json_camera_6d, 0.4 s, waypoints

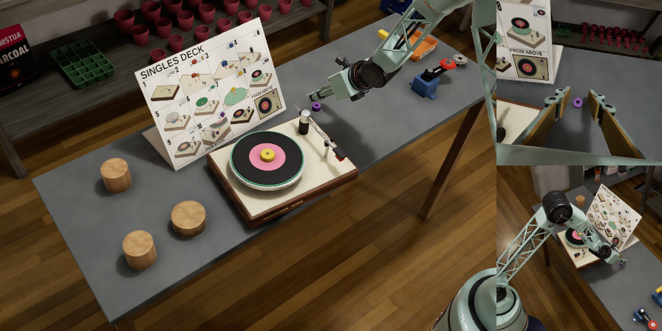R 242 -244 1689, -38 8 92, 81 -44 38, 47. Camera 1207, 1 -64 -76
{"arm": {"position": [0.242, -0.244, 1.689], "rotation": [-0.439, -0.893, -0.101, 0.814, -0.443, 0.375], "gripper": 0.047}}

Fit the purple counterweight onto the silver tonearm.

{"arm": {"position": [0.246, -0.208, 1.723], "rotation": [-0.238, -0.850, -0.470, 0.816, -0.437, 0.379], "gripper": 0.047}}
